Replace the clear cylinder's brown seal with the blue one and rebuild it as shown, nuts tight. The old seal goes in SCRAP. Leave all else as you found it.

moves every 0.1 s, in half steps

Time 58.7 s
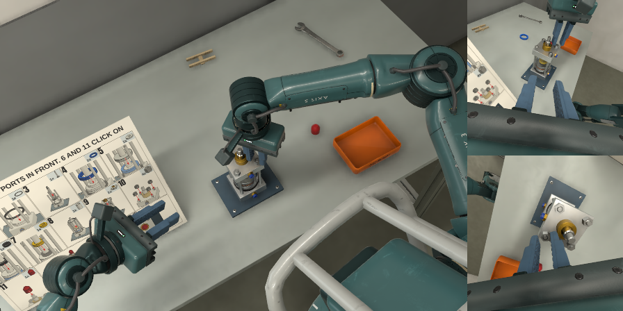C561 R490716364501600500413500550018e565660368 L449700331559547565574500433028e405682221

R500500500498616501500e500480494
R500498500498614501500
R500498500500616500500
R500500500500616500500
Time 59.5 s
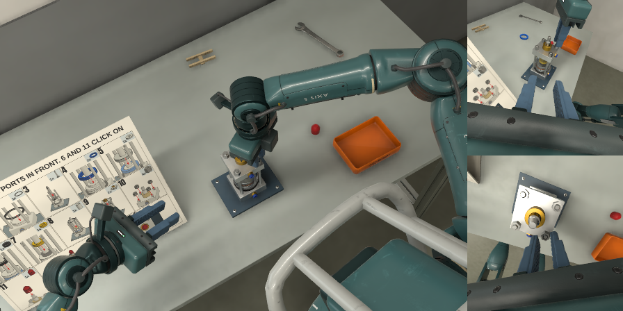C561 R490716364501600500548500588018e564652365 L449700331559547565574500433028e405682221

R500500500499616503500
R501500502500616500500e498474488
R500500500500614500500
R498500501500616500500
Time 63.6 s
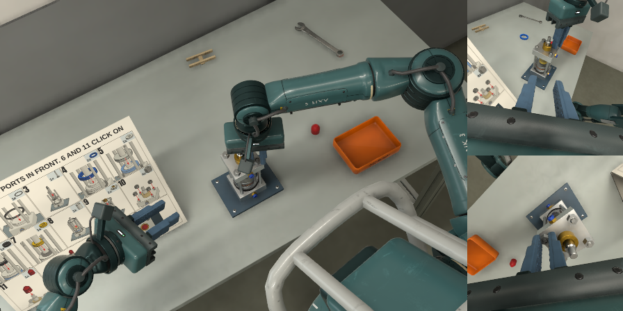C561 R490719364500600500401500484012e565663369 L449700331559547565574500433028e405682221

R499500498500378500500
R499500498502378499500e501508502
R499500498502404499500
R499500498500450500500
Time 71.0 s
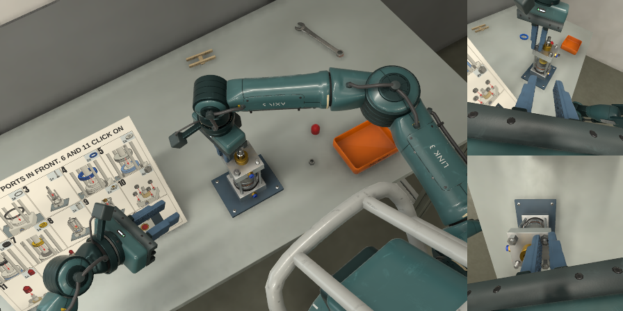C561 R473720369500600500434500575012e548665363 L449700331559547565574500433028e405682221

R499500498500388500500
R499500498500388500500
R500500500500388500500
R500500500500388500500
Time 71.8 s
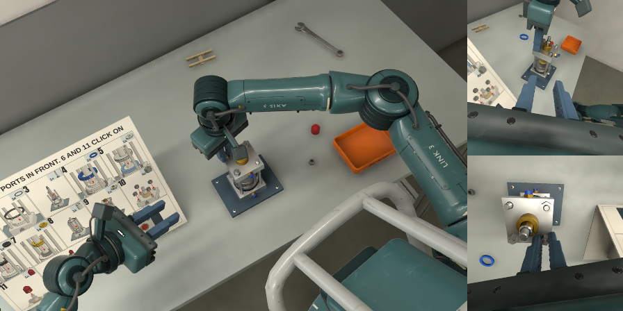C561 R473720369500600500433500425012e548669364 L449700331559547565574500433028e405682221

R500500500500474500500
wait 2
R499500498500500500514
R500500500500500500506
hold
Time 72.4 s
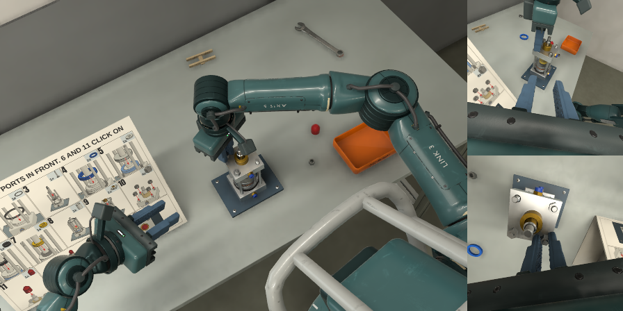C561 R473720369500600500443500418012e548669364 L449700331559547565574500433028e405682221

hold
hold
hold
R500498500500506500500
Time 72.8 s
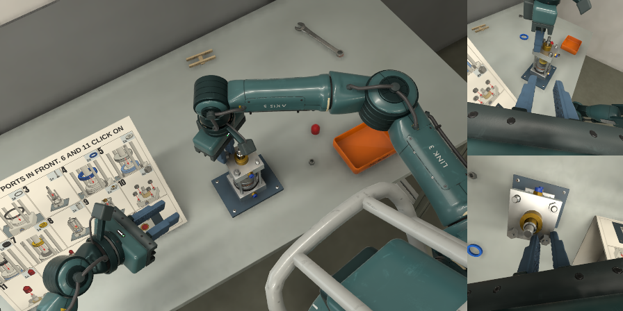C561 R473720369500600500442500418018e548669364 L449700331559547565574500433028e405682221

R500486500500530500500
R498474501500558500500
R498478501500586500500
R500490500498604501500e497482497
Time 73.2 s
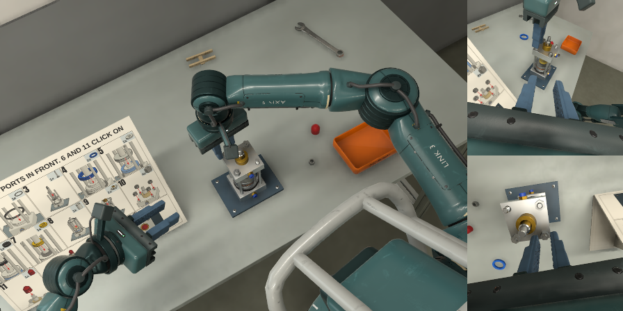C561 R473716369500600500412500453018e548667363 L449700331559547565574500433028e405682221

R500500500498614501500
R500500500500614500500
R500500500500616500500
R500500500498614501500
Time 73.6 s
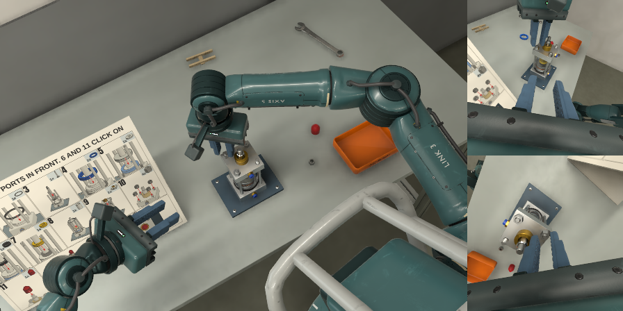C561 R473716369500600500406500533018e548665363 L449700331559547565574500433028e405682221

R500500500498614501500
R500500500500614500500
R499500498500616500500
R499500498498614501500
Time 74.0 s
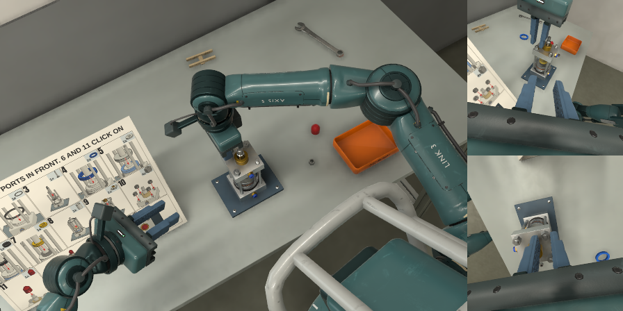C561 R473716369500600500460500592018e548663363 L449700331559547565574500433028e405682221

R500500500498614501500e501484496
R501500502500614500500
R500500500500614500500
R499500498500614500500
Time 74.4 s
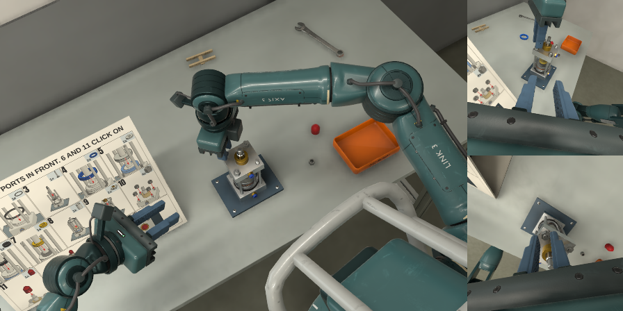C561 R473716369500600500540500592018e548660362 L449700331559547565574500433028e405682221

R500500500500614500500
R500500500498616501500
R500500500498616501500
R500500500500614500500
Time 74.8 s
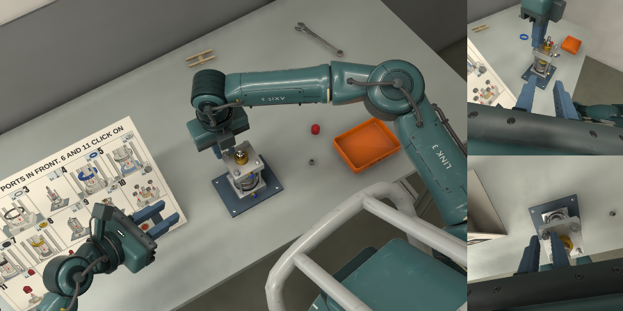C561 R473716369500600500591500543018e548658361 L449700331559547565574500433028e405682221

R500500500500614500500
R500500500500614500500
R500500500498614501500e497480490
R500500500498616501500
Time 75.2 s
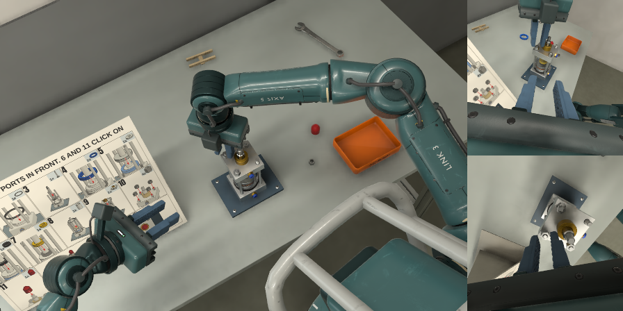C561 R473716369500600500589500454018e547655360 L449700331559547565574500433028e405682221

R498498501500616500500
R500502500500608500500
R500514500500574500500
R500526500498536501500
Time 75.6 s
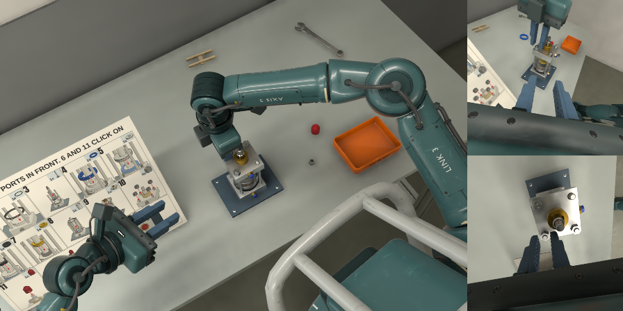C561 R473718369500600500544500410018e547652358 L449700331559547565574500433028e405682221

R500520500
R501508502500502500500
hold
R500500500
R500500500500500500482
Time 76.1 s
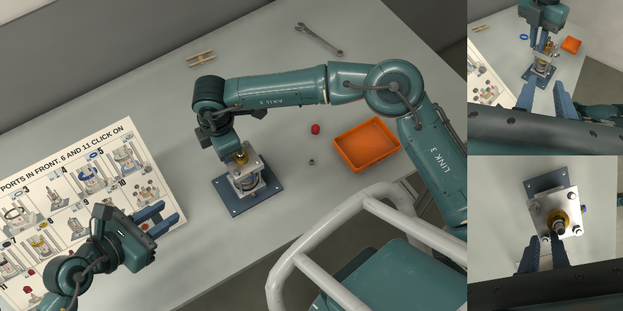C561 R473720369500600500541500409018e546653358 L449700331559547565574500433028e405682221

hold
hold
hold
R500500500500492500500
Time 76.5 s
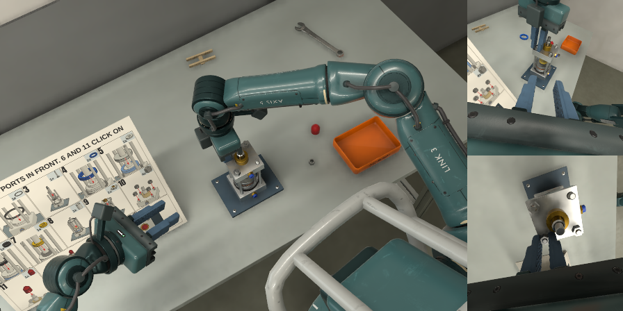C561 R473720369500600500542500409012e546653358 L449700331559547565574500433028e405682221

R500500500500450500500
R500500500500406500500
R500500500502384499500
R500500500502380499500
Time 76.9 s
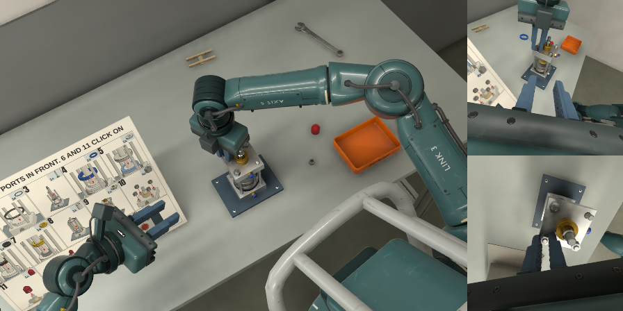C561 R473720369500600500583500444012e547656360 L449700331559547565574500433028e405682221

R500500500502378499500
R500500500500378500500
R500500500500380500500
R500500500501380502500
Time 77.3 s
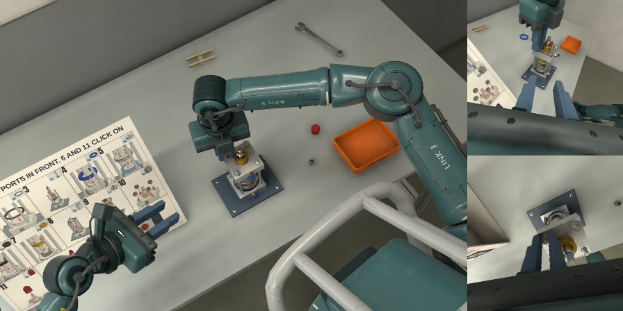C561 R474720369500600500593500538012e548659361 L449700331559547565574500433028e405682221

R500500500501378502500
R498500501503378501500e501508504
R498500501502380499500
R498500501502378499500
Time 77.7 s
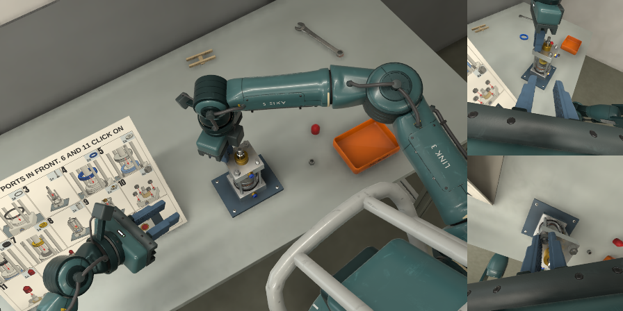C561 R474720369500600500541500591012e548662362 L449700331559547565574500433028e405682221

R498500501500378500500
R498500501500376500500
R498500501500378500500
R498500501500380500500
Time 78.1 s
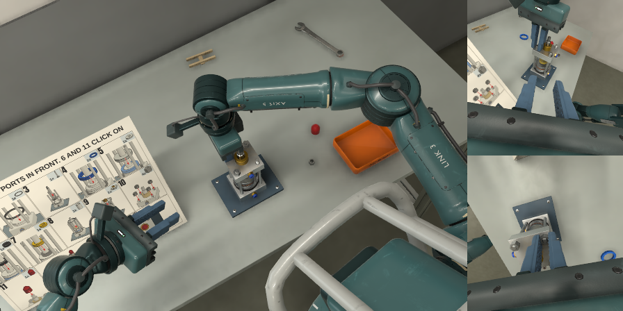C561 R474720369501600500447500585012e548665363 L449700331559547565574500433028e405682221

R497500499500378500500
R497500499501378502500
R497500499501378502500
R497500499502378499500e502502499
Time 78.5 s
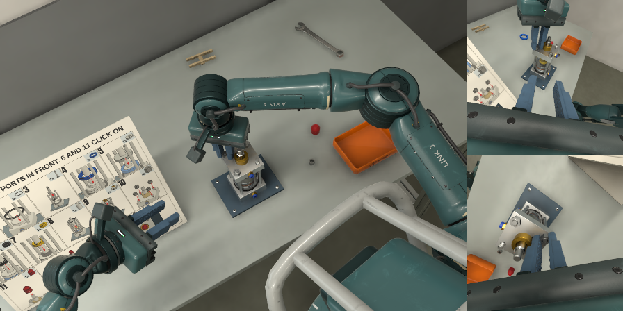C561 R473720369500600500401500514012e548667364 L449700331559547565574500433028e405682221

R499500498502378499500
R499500498500378500500
R499500498500378500500
R499500498500388500500
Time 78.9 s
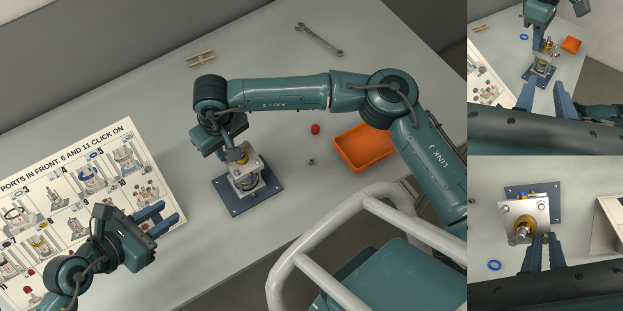C561 R473720369500600500426500433012e548668364 L449700331559547565574500433028e405682221

R499500498500428500500
R499500498500470500500
hold
hold
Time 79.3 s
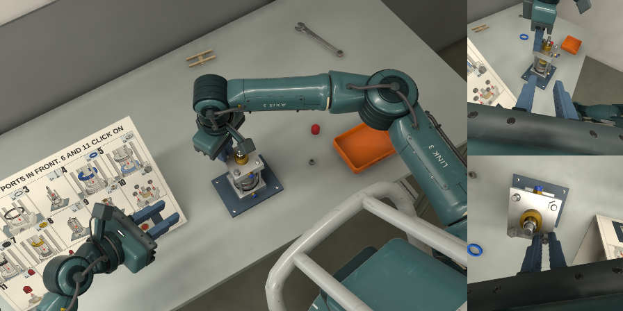C561 R473720369500600500442500418012e548669364 L449700331559547565574500433028e405682221

R499500498500500500514
R499500498500500500506
R500500500
hold
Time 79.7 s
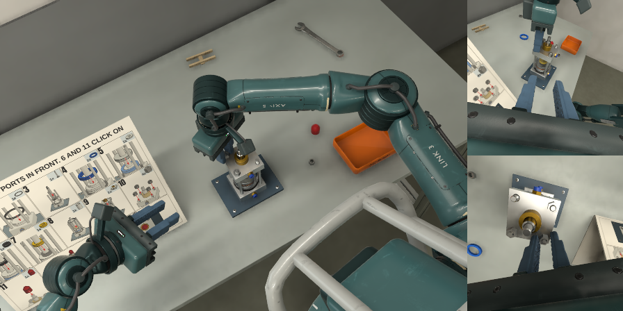C561 R473720369500600500443500418018e548669364 L449700331559547565574500433028e405682221

R501498502500506500500
R502486499500530500500
R502476499500558500500
R500480500500586500500
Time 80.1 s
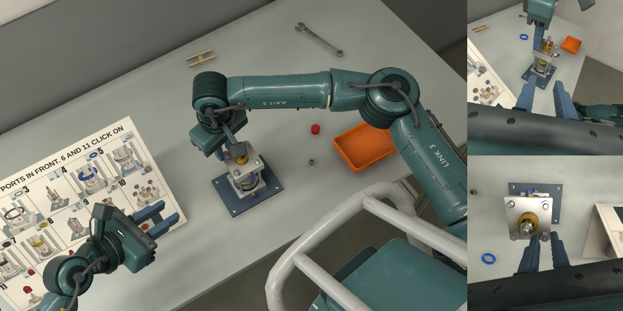C561 R473717369500600500422500438018e548667364 L449700331559547565574500433028e405682221

R500492500500604500500
R500500500498612501500
R500500500498616501500e501486497
R500500500498616501500
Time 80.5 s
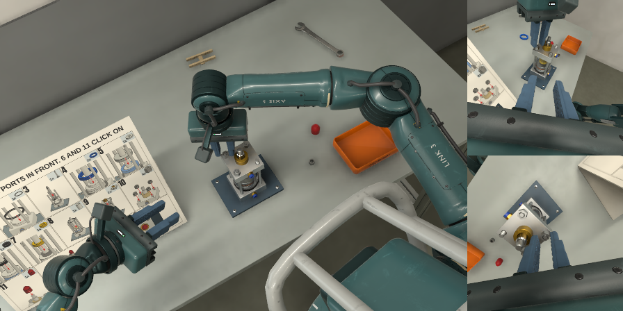C561 R473716369500600500401500513018e548665363 L449700331559547565574500433028e405682221

R500500500500616500500
R500502500498614501500
R500500500498614501500
R500498500500614500500
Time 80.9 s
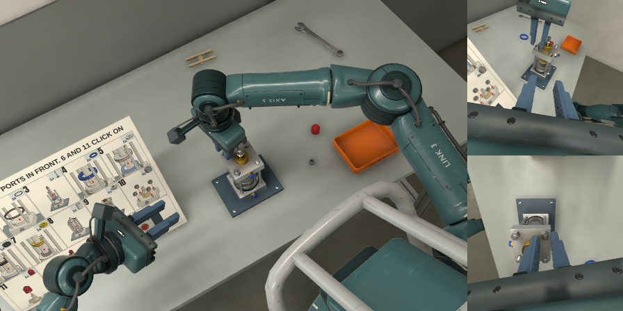C561 R473716369500600500442500582018e548663363 L449700331559547565574500433028e405682221

R500498500500614500500
R498500501500614500500
R500502500498614501500e503484495
R499500498498614501500
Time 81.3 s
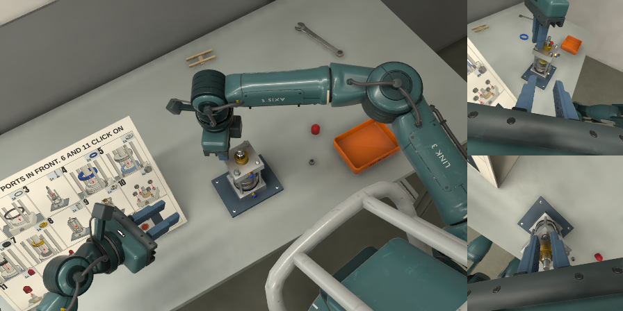C561 R473716369500600500520500598018e548661362 L449700331559547565574500433028e405682221

R500498500500614500500
R500500500500614500500
R500500500498614501500
R500500500498616501500
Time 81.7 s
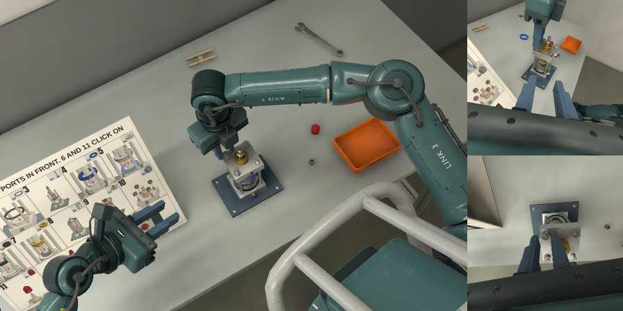C561 R473716369500600500586500552018e548658361 L449700331559547565574500433028e405682221

R500500500500614500500
R498500501500614500500
R500500500498614501500
R500500500498616501500e497480490
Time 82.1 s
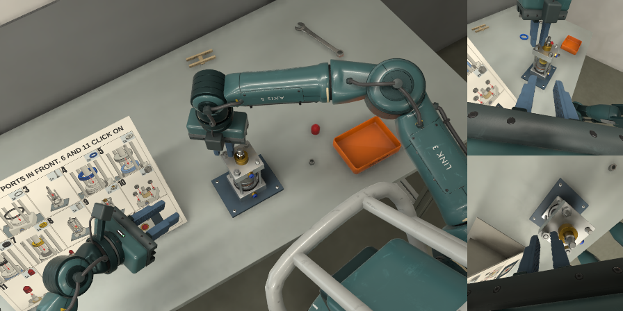C561 R473716369500600500598500483018e547656360 L449700331559547565574500433028e405682221

R500500500500614500500
R500498500500614500500
R500502500498606501500
R500514500498572501500
